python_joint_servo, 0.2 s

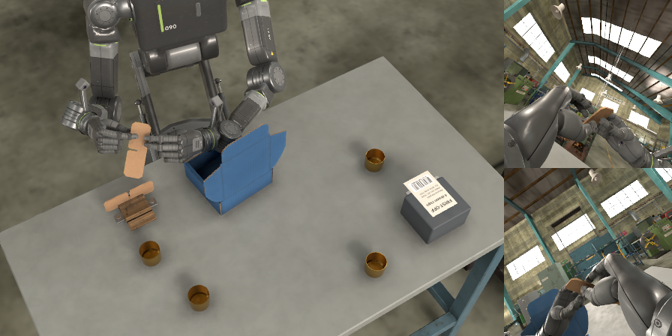R joints 20 12 24 120 73 -53 27, 499 -251 261, 49 87 -2, 77 -42 49, 0, tips 15 41 123, 17 54 125, 6 45 63, -10 43 56, -22 42 51. L joints 55 -3 -46 66 145 -31 -40, 518 -216 250, -32 -95 5, -76 22 -62, 13, tips 15 -34 124, 24 -62 125, 6 -62 124, -10 -40 66, -21 -39 59. Torso joints 288. Base. Camera 1631 -318 1634, -55 19 -81, 34 94 -1
right.servo_j([0.346, 0.203, 0.417, 2.090, 1.266, -0.917, 0.472])
right.gripper.move(0.000)
right.move_thumb(0.015, 0.041, 0.123)
right.move_index(0.017, 0.054, 0.125)
right.move_middle(0.006, 0.045, 0.063)
right.move_ring(-0.010, 0.043, 0.056)
right.move_little(-0.022, 0.042, 0.051)
left.servo_j([0.961, -0.059, -0.800, 1.146, 2.536, -0.547, -0.691])
left.gripper.move(0.013)
left.move_thumb(0.015, -0.034, 0.124)
left.move_index(0.024, -0.062, 0.125)
left.move_middle(0.006, -0.062, 0.124)
left.move_ring(-0.010, -0.040, 0.066)
left.move_little(-0.021, -0.039, 0.059)
torso.move(0.288)
base.move(0.000, 0.000, 0.000)

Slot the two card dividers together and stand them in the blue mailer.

right.servo_j([0.345, 0.202, 0.417, 2.089, 1.268, -0.916, 0.469])
right.move_thumb(0.018, 0.056, 0.117)
right.move_index(0.019, 0.042, 0.120)
right.move_middle(0.006, 0.045, 0.062)
right.move_ring(-0.010, 0.042, 0.056)
left.servo_j([0.969, -0.071, -0.825, 1.140, 2.571, -0.528, -0.722])
left.gripper.move(0.015)
left.move_thumb(0.015, -0.032, 0.124)
left.move_index(0.024, -0.061, 0.125)
left.move_middle(0.006, -0.062, 0.125)
left.move_ring(-0.010, -0.041, 0.066)
left.move_little(-0.021, -0.039, 0.060)
